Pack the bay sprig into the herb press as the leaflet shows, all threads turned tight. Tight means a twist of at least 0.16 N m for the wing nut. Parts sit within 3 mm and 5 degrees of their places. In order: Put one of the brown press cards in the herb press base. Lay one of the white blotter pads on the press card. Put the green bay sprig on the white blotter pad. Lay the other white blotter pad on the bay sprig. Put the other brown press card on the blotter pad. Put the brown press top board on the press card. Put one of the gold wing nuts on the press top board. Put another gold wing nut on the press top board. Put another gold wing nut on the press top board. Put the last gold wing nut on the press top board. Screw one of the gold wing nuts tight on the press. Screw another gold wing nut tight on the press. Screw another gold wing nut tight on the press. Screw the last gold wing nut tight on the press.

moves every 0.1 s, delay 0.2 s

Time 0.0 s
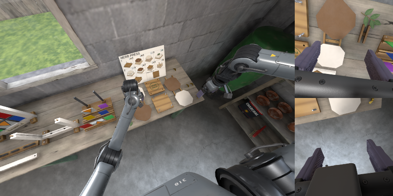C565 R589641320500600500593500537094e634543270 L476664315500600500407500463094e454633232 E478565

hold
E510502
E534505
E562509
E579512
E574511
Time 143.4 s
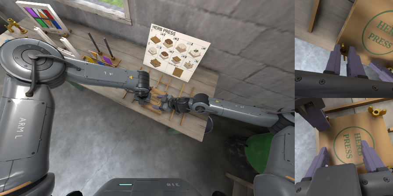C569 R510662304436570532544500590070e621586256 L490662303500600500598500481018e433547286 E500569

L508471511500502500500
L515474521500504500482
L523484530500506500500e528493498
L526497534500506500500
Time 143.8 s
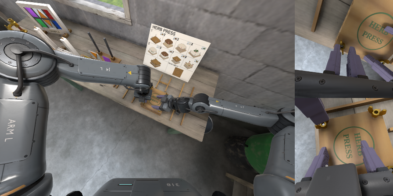C569 R510662304436570532544500590070e621586256 L492652305500600500598500480018e433541285 E500569

L524510533500506500500
L518520524500505500500
L510523513
L504521506501501500500e507521503
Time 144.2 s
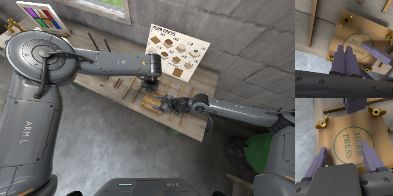C569 R510663304436570532544500590070e620586256 L502651319500600499596500471000e446543285 E500569

L501517502e500517503
L500511500e499511502
hold
hold
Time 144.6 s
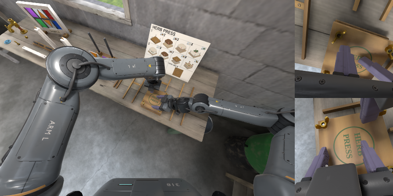C569 R510663304436570532544500590070e621586256 L505659323500600500595500468000e451552286 E500569

hold
L486500504
L474500509
L477500512
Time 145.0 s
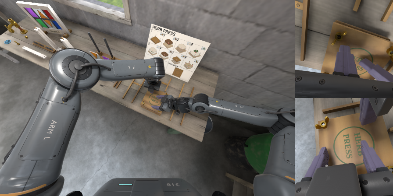C569 R510663304436570532544500590070e621586256 L505660323500600500595500468000e451553286 E500569

L490500513
L503500524e512514500
L511501534e527523498
L512500527e526521497
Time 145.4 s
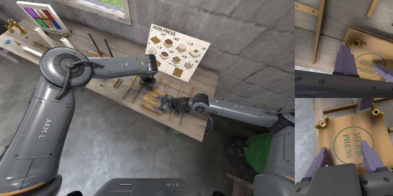C569 R510663304436570532544500590070e621586256 L497660329500600500595500468000e446553287 E500569

L514500511e520516497
L521501498e519514495
L529501492
L524501488
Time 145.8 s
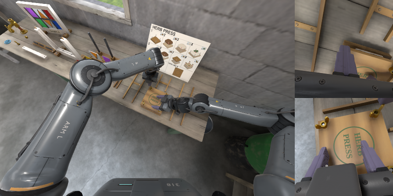C569 R510663304436570532544500590070e621586256 L503660338500600500595500469000e456561286 E500569

L512501485
L497501475
L489501465
L487500472
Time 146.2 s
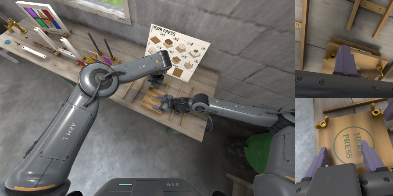C569 R510663304436570532544500590070e620586256 L510660332500600500595500468000e461563284 E500569

L487500487
L479500501
L472501507
L476501511
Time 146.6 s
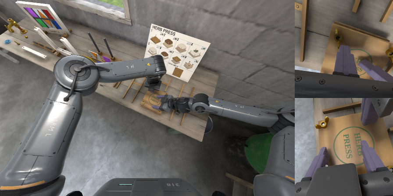C569 R510663304436570532544500590070e620586256 L505661323500600500595500468000e449560287 E500569

L488500514
L502500525
L510500534
L513500527
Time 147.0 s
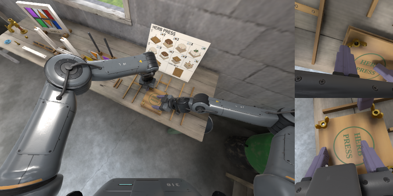C569 R510663304436570532545500590070e621586256 L497661329500600500595500468000e443559288 E500569

L514500512
L521501498
L528500491
L524501487
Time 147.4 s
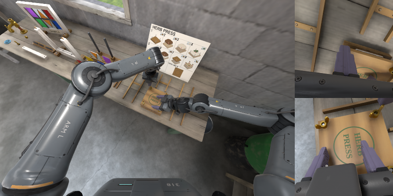C569 R510663304436570532544500590070e621586256 L502661338500600500595500468000e456563286 E500569

L512501486
L497501476
L489500466
L487500472
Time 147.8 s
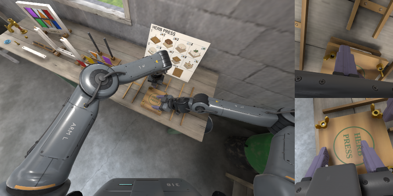C569 R510663304436570532544500590070e620586256 L510661333500600500595500468000e461564284 E500569

L487500486
L479500501
L472500507
L478500507
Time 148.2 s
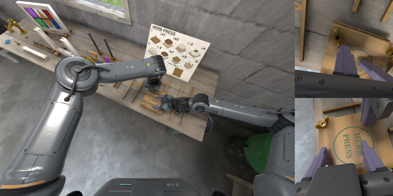C569 R510663304436570532544500590070e621586256 L506661323500600500595500468000e448561287 E500569

hold
hold
hold
L497500505
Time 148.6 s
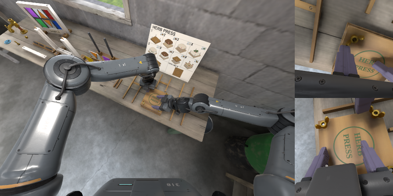C569 R510663304436570532544500590070e621586256 L498661325500600500595500468000e442560288 E500569

L496500511
L503501524
L510501534
L512500527
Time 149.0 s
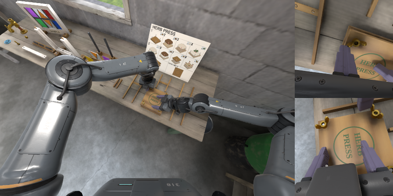C569 R510663304436570532545500590070e621586256 L497661329500600500595500468000e443560288 E500569

L514500512
L521501499
L528500492
L523500488
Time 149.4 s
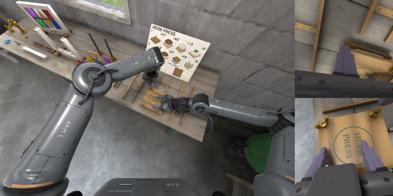C569 R510663304436570532545500590070e621586256 L503661338500600500595500468000e456564286 E500569

L511501485
L496501475
L489501466e464487509
L487501472
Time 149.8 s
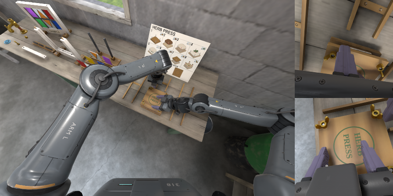C569 R510663304436570532544500590070e620586256 L510661333500600500595500468000e461565284 E500569

L487500487
L479500501
L472500508
L476500511
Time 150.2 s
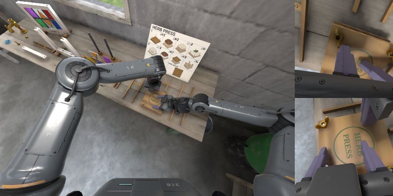C569 R510663304436570532544500590070e620586256 L505662323500600500595500468000e448561287 E500569

L488500513
L502500524
L510501534
L513500528
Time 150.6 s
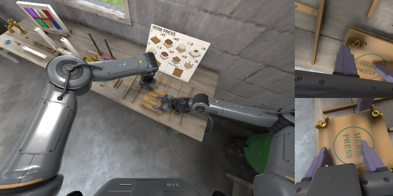C569 R510663304436570532545500590070e621586256 L497662329500600500595500468000e443561288 E500569

L514500512
L521501498
L528501491
L523501487
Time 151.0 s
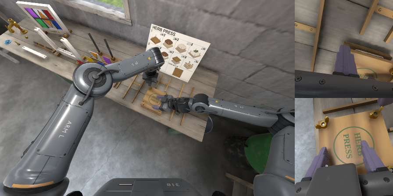C569 R510663304436570532545500590070e621586256 L503662338500600500595500469000e456564286 E500569

L511501485
L497501476
L489500466
L487500472
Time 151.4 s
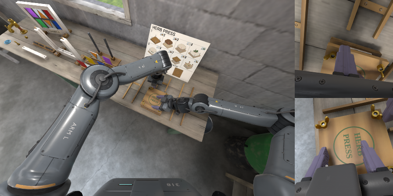C569 R510663304436570532544500590070e620586256 L510662332500600500595500468000e461565284 E500569

L489499486
L494495495
L498491499499500500514
L500492501
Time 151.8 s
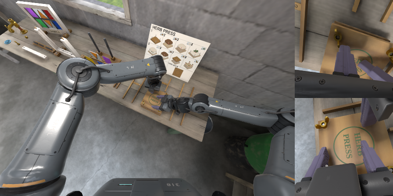C569 R510663304436570532545500590070e621586256 L505661323500600500595500468000e448562287 E500569

L499496502
hold
hold
hold
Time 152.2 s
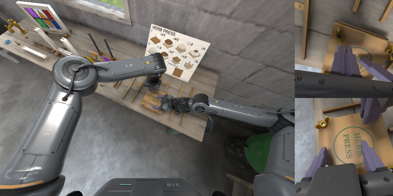C569 R510663304436570532545500590070e621586256 L505659323500600500595500468012e448560287 E500569

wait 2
L498500511500488500500
L496501520501477500500
L497502517501483500500
L498504509500494500500
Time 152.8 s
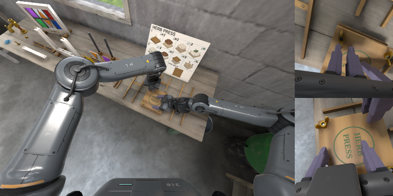C569 R510663304436570532545500590070e621586256 L505659327500600500598500480014e448561287 E500569

L499508504
L499511501500504500500
L500508500500521500500
L500502500500540500500
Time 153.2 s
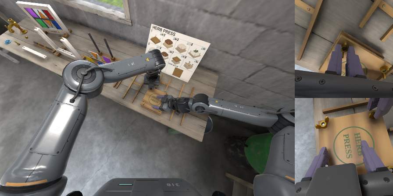C569 R510663304436570532545500590070e621586256 L504661330500600500600500490014e451564287 E500569

L500500500500549500500
L500500500500550500500
L500500499500550500500
L499500499500547500497e500493500
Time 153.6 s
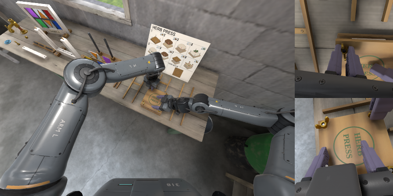C569 R510663304436570532544500590070e621586256 L504663331500600500576500436014e452562286 E500569

L499500499500529500500
L499500499500510500500
hold
hold
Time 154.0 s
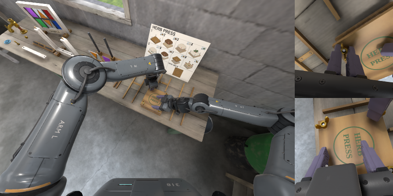C569 R510663304436570532544500590070e621586256 L504662330500600500533500405015e453558286 E500569

L500500500500500500497
L500500500500501500497
L500500500500501500497
hold
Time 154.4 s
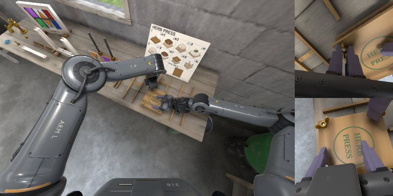C569 R510663304436570532544500590070e621586256 L504662330500600500533500406013e453558286 E500569

hold
L500500500500501500507
hold
hold
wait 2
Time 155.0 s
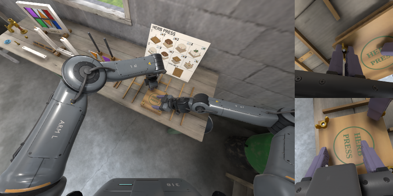C569 R510663304436570532545500590070e621586256 L504662330500600500533500405011e453558286 E500569

hold
R501498498 L498494499
R502487496499499499500 L496484498
R509479490496498496500 L487478494
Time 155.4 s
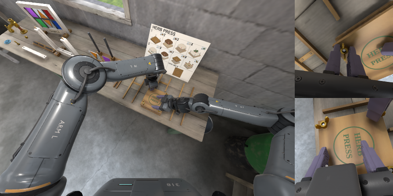C569 R510663304436570532545500590070e621586256 L504662331500600500532500405018e453558286 E500569

R522479480491496492500 L472480488
R531481472489495489490e512471493 L459483483500500500540
R536482468489496485500e509469495 L453484480499500500540
R539482467490498482500e507471496 L453483479499500500540
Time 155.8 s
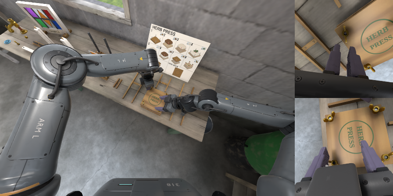C569 R517654298441578523541504591070e624580255 L495653327500600500532500405018e444551287 E500569

R540481468492500479500 L453483479500500500540
R537482471495502479500 L457485481500500500536
R531485477497503481500 L464488485
R522491485499503487500 L476492490
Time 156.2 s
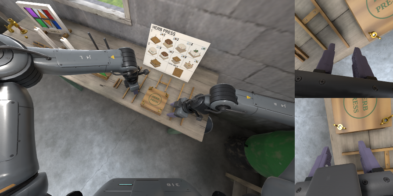C569 R534646284464593511541505591060e627567252 L474646318501600501532500405045e420542284 E500569

R511496494500502493500 L490496496
hold
R500500500
hold
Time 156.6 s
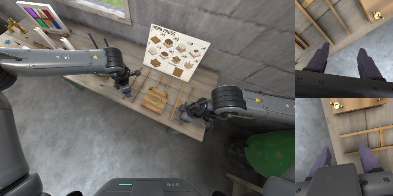C569 R541643278479597511545499589060e626562254 L466643314501600501532500405060e409538280 E500569

L500501499
hold
hold
hold
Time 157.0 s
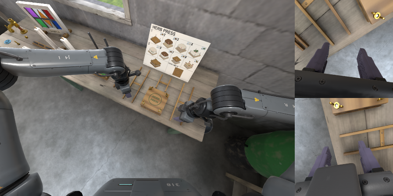C569 R541643278480597511545499589060e625562255 L466643314500600500532500405060e410538280 E500569

hold
hold
hold
hold
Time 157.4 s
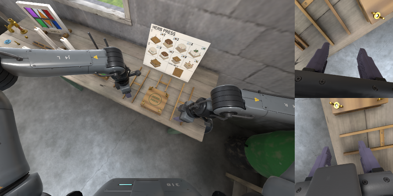C569 R541643278480597511545499589060e625562255 L466643314500600500532500405060e409538280 E500569

hold
hold
hold
hold
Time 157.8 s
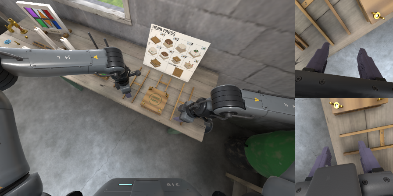C569 R541643278480597511545499589060e625562255 L466643314500600500532500405060e409538280 E500569

done
